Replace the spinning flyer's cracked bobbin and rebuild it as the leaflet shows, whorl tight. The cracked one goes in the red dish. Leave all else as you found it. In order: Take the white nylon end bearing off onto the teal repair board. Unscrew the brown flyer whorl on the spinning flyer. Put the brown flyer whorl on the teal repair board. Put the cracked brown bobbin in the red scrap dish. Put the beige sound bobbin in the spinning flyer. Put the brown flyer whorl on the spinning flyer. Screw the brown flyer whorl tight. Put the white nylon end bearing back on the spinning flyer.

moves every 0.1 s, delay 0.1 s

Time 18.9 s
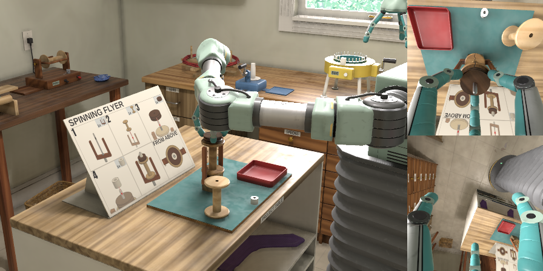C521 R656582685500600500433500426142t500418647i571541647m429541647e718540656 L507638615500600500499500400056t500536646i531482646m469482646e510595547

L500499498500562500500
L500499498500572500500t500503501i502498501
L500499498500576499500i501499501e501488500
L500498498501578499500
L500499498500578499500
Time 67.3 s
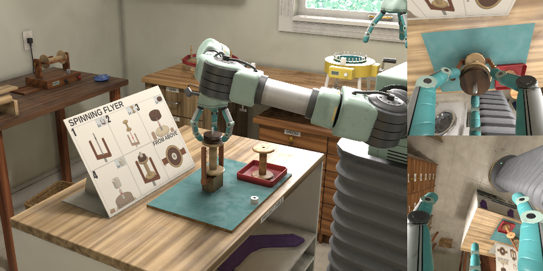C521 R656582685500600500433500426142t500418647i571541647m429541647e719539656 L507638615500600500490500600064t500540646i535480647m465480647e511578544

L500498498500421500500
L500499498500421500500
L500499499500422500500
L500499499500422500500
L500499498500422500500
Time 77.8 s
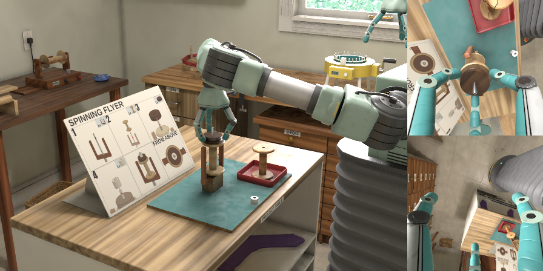C521 R656582685500600500433500426142t500418647i571541647m429541647e718540656 L507638615500600500594500467063t500539646i534480646m466480646e513571545

L500499498500454500500
L500499498500434500500e498510501
L500499498500426500500
L500499498500423500500
L501499498500422500500
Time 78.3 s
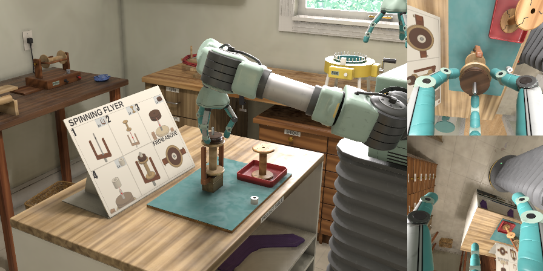C521 R656582685500600500433500426142t500418647i571541647m429541647e718540656 L507638615500600500595500532064t500540646i535480646m465480646e512573545

L501498498500422500500
L501499498500422500500
L500499498500422500500
L500499498500422500500
L500499499500421500500
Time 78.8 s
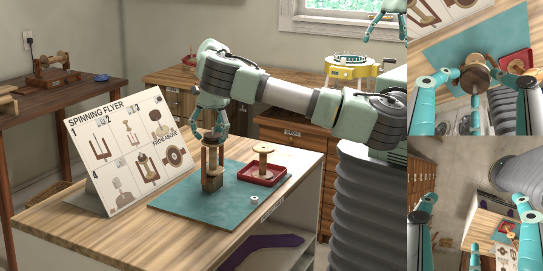C521 R656582685500600500433500426142t500418647i571541647m429541647e718540656 L507638615500600500521500598064t500540646i535480646m465480646e511576544

L500499499500421500500
L501499499500421500500
L501499498500422500500
L501499498500422501500
L500499498500422500500
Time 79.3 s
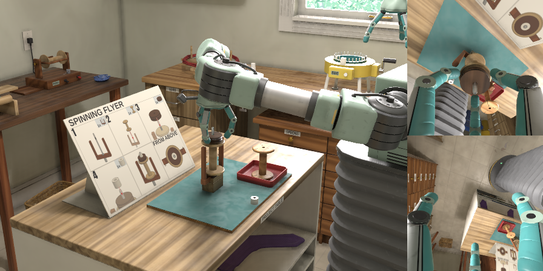C521 R656582685500600500433500426142t500418647i571541647m429541647e718540656 L507638615500600500426500568064t500540646i535480646m465480646e510580544

L500499498500422500500e498516503
L500499498500421500500
L500499498500421500500
L500499498500421500500
L500499499500422500500
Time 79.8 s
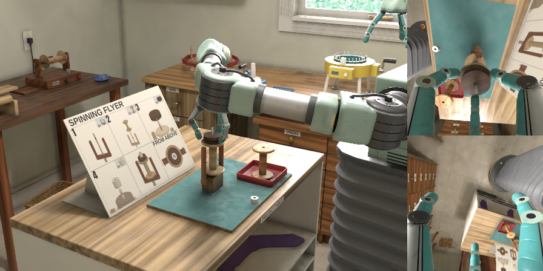C521 R656582685500600500433500426142t500418647i571541647m429541647e718540656 L507638615500600500408500461064t500540646i535480646m465480646e510585544

L500499499500422500500
L501499499500422500500
L501499498500422500500
L501499498500422500500
L500499498500425500500t500497500i497502500m503502500
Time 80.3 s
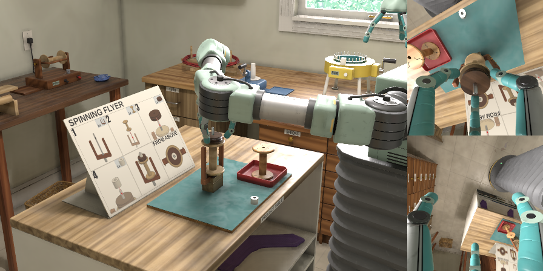C521 R656582685500600500433500426142t500418647i571541647m429541647e718540656 L507638615500600500477500403064t500540646i535480646m465480646e509590545

L500499498500445500500t500489500i491506500m510506500
L500499499500471500500t500494499i492505499m508505498
L500499499500509500500t500499500i499501500m502501500
L501499499500540500500t500496499i494502499m506504498
L501498498500562500500t500485496i482510494m518510494
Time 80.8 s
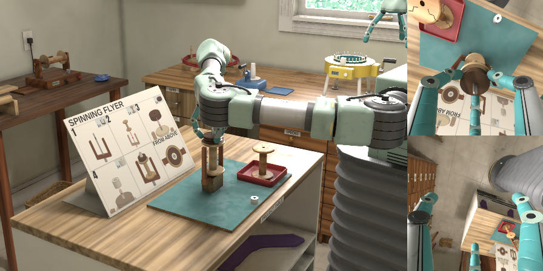C521 R656582685500600500433500426142t500418647i571541647m429541647e718540656 L507638615500600500524500403053t500535646i530483646m470483646e509592546

L501499498500572500500t500475491i471517486m529516486
L500498498500576499500t500474489i470519483m532518483
L500498498500577499500i471518484
L500498498501577499500
L500498498501577500500i471519484
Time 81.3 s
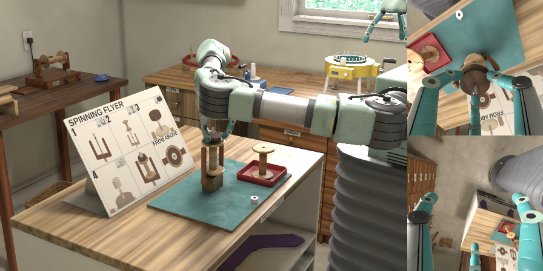C521 R656582685500600500433500426142t500418647i571541647m429541647e718540656 L507638615500600499435499424048t500532646i527483646m472484646e510586545

L501498498501577500500
L501498498500577500500
L501498498500577500500
L500498499500578500500
L500498499500578500500
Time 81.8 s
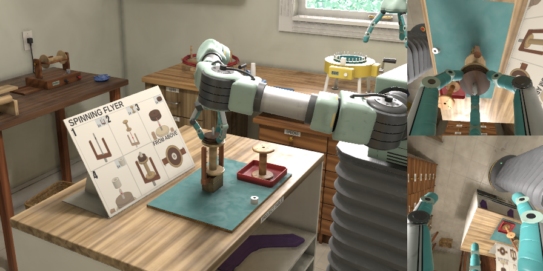C521 R656582685500600500433500426142t500418647i571541647m429541647e718540656 L507638615500600500401500516048t500532646i528484646m472484646e510581544

L500498498500578500500
L501498498500577500500
L501498498500577500500
L501498498500577499500e502495503
L500498498500578500500
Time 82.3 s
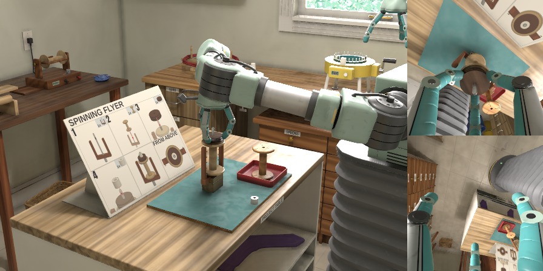C521 R656582685500600500433500426142t500418647i571541647m429541647e718540656 L507638615500600500462500593048t500532646i528484646m472484646e511577544

L500498498500578500500
L500498498500578500500
L501498498500577500500
L501498498500576500500
L501499499500571500500
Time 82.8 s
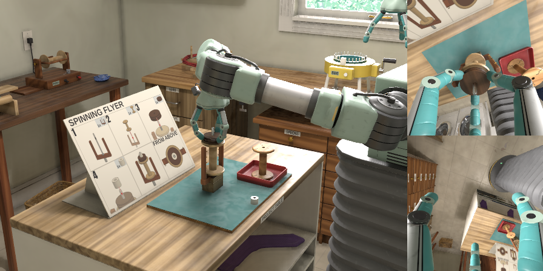C521 R656582685500600500433500426142t500418647i571541647m429541647e718540656 L507638615500600500560500580048t500532646i528484646m472484646e512574544

L500499499500564500500
L500498499500555500500
L500498498500547500500
L500498498500538500500
L500498498500530500500
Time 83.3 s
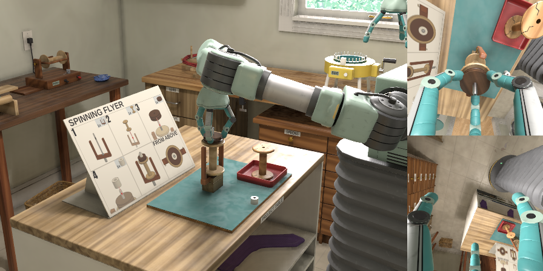C521 R656582685500600500433500426142t500418647i571541647m429541647e718540656 L507638615500600500599500515048t500532646i527483646m472485646e512572545

L500498498500520500500i472521484m531516484
hold
hold
L500498498500503500500i474522484m533515483
hold
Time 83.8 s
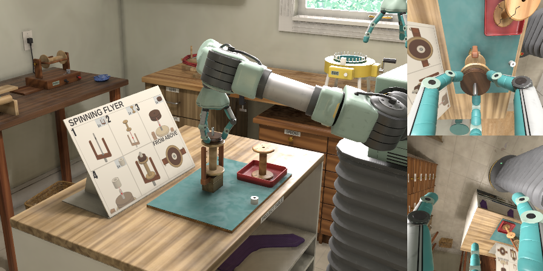C521 R656582685500600500433500426142t500418647i571541647m429541647e718540656 L507638615500600500600500494048t500532646i526482646m470486646e512572545

Li475523484m534514483
hold
L501498498500501500500t500481493i481519489m526511489
L501498498500500500500t500493498i493507497m510504497
L501498498500498500500t500501500i501500500m499500500
L501498498500497500500t500502500i502499500m499499500
L501498498500497500500t500503500i503499500m498499500
Lt500503500i503498500m497498500
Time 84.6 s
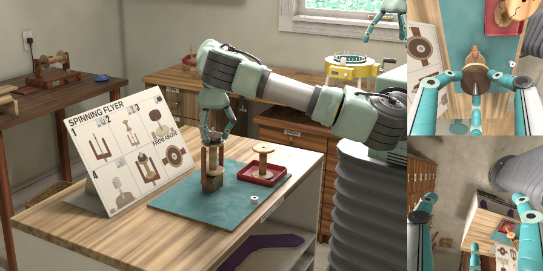C521 R656582685500600500433500426142t500418647i571541647m429541647e718540656 L507638615500600500600500496053t500535646i528481646m468485646e512572545

L500496498t500508500i509496500m494495500
L500486498i508498500m495495500
L502474496m497496500
L510462490500501500500
L521459481500504500500t500496501i497502501m504501500
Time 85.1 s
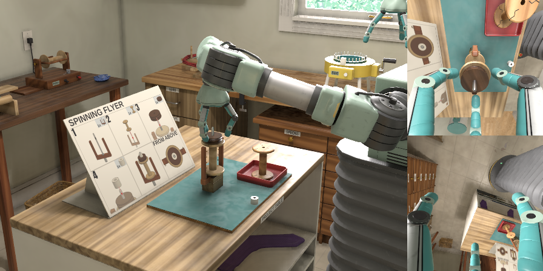C521 R656582685500600500433500426142t500418647i571541647m429541647e718540656 L507634615500600500600500497069t500542646i536478646m463480646e513568544

L535475470500509500500t500489501i490506501m511505500
L545496461500514500500t500489500
L548519457500516500500t500489500i490506500m510506500
L548534457500517499500t500493498i491505497m508505498
L545546460500516499500t500498500i497502500m502501500
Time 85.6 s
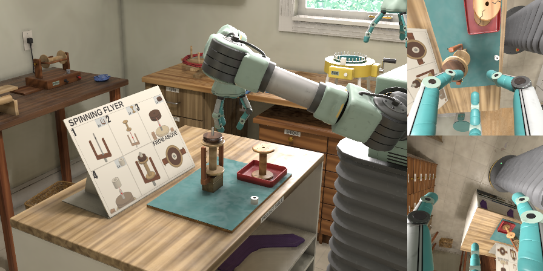C521 R656582684500600500433500426142t500418647i571541647m429541647e718540656 L521629603499600500599501483043t500529647i526485647m474485647e512566532

L540554464500515499500t500494498i492505497m508504497
L534561470500511499500t500485495i482511492m518510492
L527566476500507499500t500497500i496503499m504502499
L519567484t500505502i507496503m494496503
L512565489m489494505
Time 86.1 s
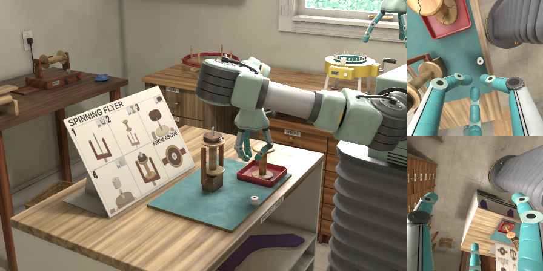C521 R656582685500600500433500426142t500418647i571541647m429541647e718540656 L535652591500600500595500468018t500520644i513493643m486492642e508579528

L506553494
L503540496t500502501
L501523498
hold
hold
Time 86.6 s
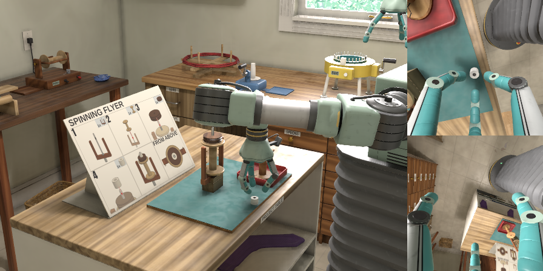C521 R656582685500600500433500426142t500418647i571541647m429541647e718540656 L537669590500600500594500467038t500527647i523487646m477487646e507589530

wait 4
L500500499
hold
hold
L500505499t500497499i498501499m502501499
L500510499t500494498i493504498m507504498
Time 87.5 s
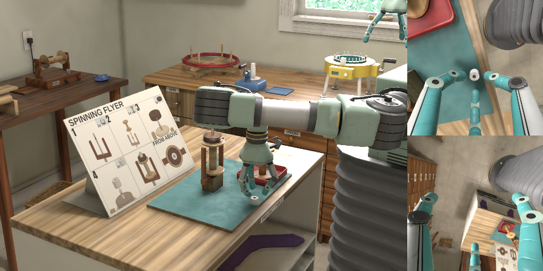C521 R656582685500600500433500426142t500418647i571541647m429541647e718540656 L537670590500600500594500467038t500527647i523487646m477487646e507589530

L500515500t500498499i498501499m502501499
L500517500t500495499i494503498m506503498
L500514500t500502501i502499501m497498501
L500510499t500499501i500500502m500500502
Lt500491501i493504502m506504502
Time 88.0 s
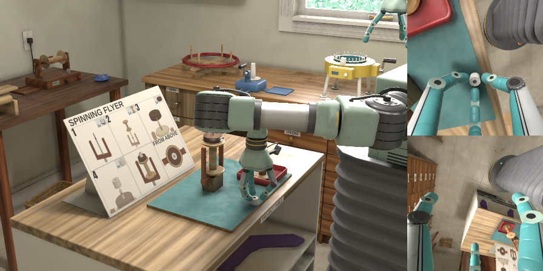C521 R656582685500600500433500426142t500418647i571541647m429541647e718540656 L536676590500600500594500467028t500523646i519489645m481489645e507593531

L500502499500499500500i491505501m508505501
Lt500498500i497502499m503502499
L500498499500500500500t500496498i493504496m507504496
L500488499t500492495i488507493m512507493
L499475499t500489495i487507493m513507493
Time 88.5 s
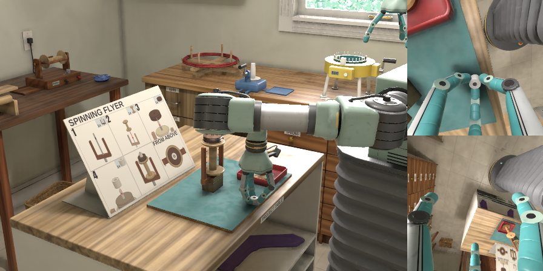C521 R656582685500600500433500426142t500418647i571541647m429541647e718540656 L536677590500600500595500467017t500517646i514492646m485492646e507593531

L497457501m513507493
L493443505t500491496
L487435510
L481433516
L474436522
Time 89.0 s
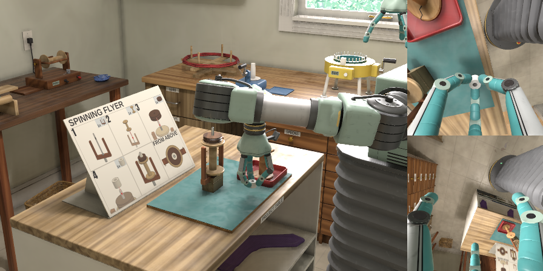C521 R656581684500600500433500426142t500418647i571541647m429541647e718540656 L534659592500600500594500467016t500515646i514493646m486492646e508581529

L469439526
L465442529
L463443531
L462444532
L462446532
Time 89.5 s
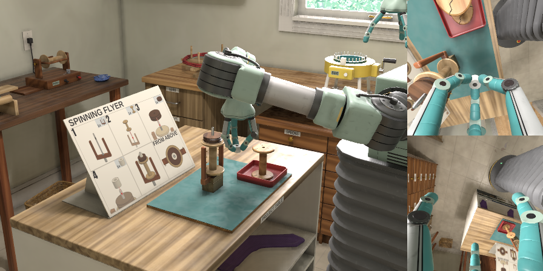C521 R656582685500600500433500426142t500418647i571541647m429541647e718540656 L521637603500600499594499467016t500515646i514493646m486492646e511568535

L463453530
L466463527
L475482520
L484500512
L492508505i488505494m512508493
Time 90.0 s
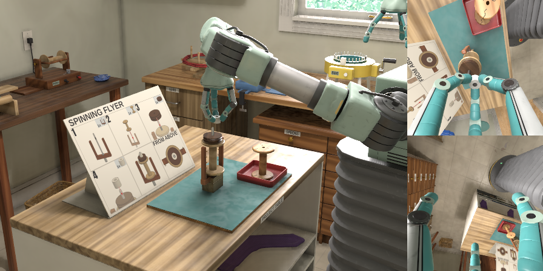C521 R656582685500600500433500426142t500418647i571541647m429541647e718540656 L508622614501600499594499467016t500515646i514493646m486492646e516562544

L497508501
hold
hold
hold
hold
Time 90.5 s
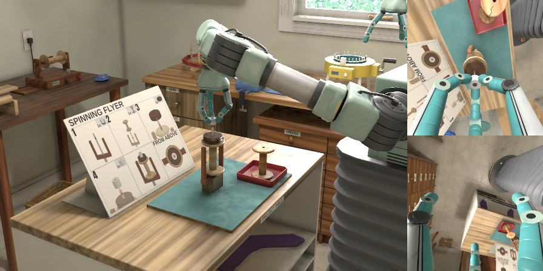C521 R656581685500600500433500426142t500418647i571541647m429541647e718540656 L507625615500600499594500467016t500515646i513492646m485492646e515563545

L500502498
L500506498
L500511498
L500515498
L501518499
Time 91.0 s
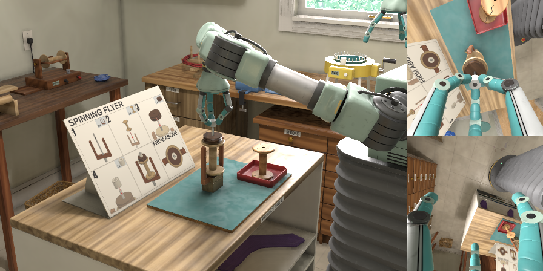C521 R656582685500600500433500426142t500418647i571541647m429541647e718540656 L507628615500600499594500467016t500515646i513492646m485492646e515565545

L501520499t500493497i491504496m510506495
L501515499t500498499i497501499m503502499
L500510498t500501500i501500500m499500500
L500504498t500502500i502499500m498499500
L500498498t500503500i503498500m498498500
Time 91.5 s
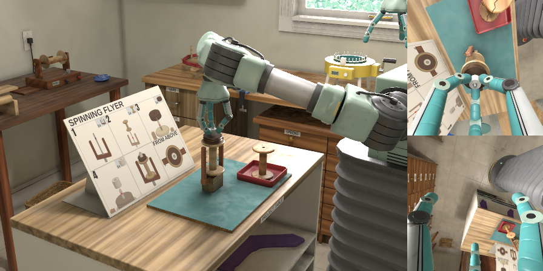C521 R656582685500600500433500426142t500418647i571541647m429541647e718540656 L507634615500600499594500467019t500517646i515492646m484491647e514568545

L500489498t500504500i503498500m497498500
L501478498t500508500i507496500m494496500
L505465496t500507500
L510456493i505497500
L521455486t500502500
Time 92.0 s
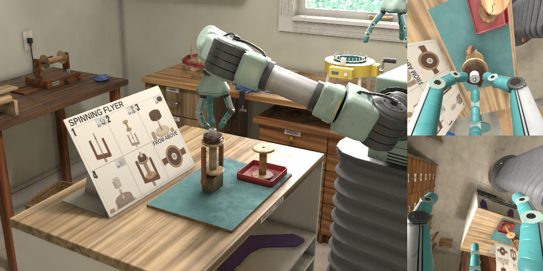C521 R656582685500600500433500426142t500418647i571541647m429541647e718540656 L508625615500600500594500467035t500526646i522488646m478487646e515564544

L531460479t500505500i504497500m496498500
L540467473t500513500i511494500m489494500
L543473470t500520500i517490500m483490500
L539479473t500517500i516491500m485491500
L530485478i510494500m490494500
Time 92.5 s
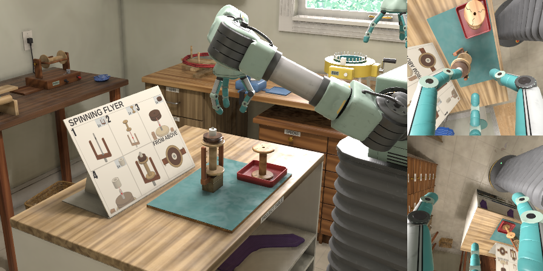C521 R656581684500600500433500426142t500418647i571541647m429541647e718540656 L522613606500600500594500467070t500544646i537479647m463479647e517555536

L519491486
L510495492
hold
hold
hold
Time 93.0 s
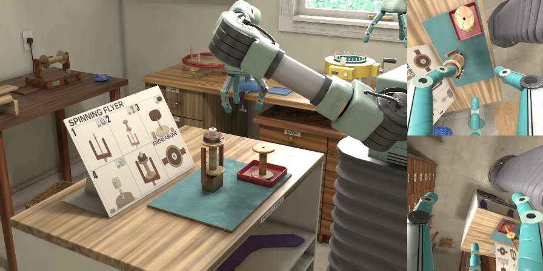C521 R656582685500600500433500426142t500418647i571541647m429541647e718540656 L526611603500600500594500467080t500548646i541476647m459476647e517554533

hold
hold
hold
hold
hold
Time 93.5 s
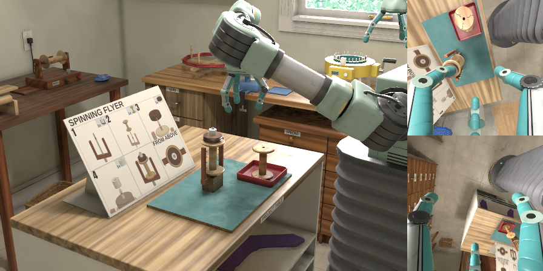C521 R656582685500600500433500426142t500418647i571541647m429541647e718540656 L526610603500600500594500467080t500548646i541476647m459476647e517554533

hold
hold
hold
hold
hold
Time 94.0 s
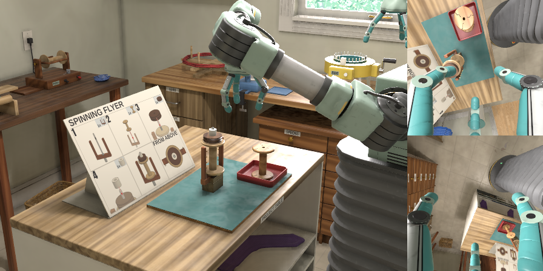C521 R656582685500600500433500426142t500418647i571541647m429541647e718540656 L526610603500600500594500467080t500548646i541476647m459476647e517554533

done
